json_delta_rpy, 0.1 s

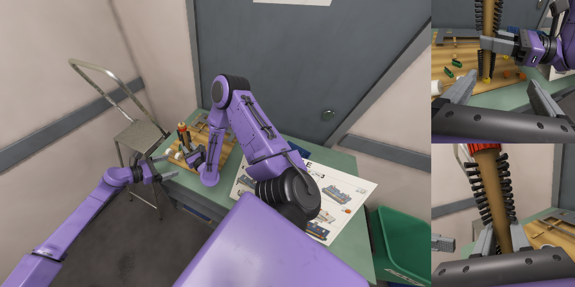R 511 -307 176, 97 -22 -1, -22 -97 0, 29. L 487 -189 157, -21 -90 -38, -98 22 0, 94. Base. Head -49 49. Camera 102 -59 708, 43 -49 -75, -75 -66 0

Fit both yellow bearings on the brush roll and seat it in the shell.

{"right": {"position": {"x": 0.0, "y": -0.6, "z": -3.3}, "grip": 0.00}}
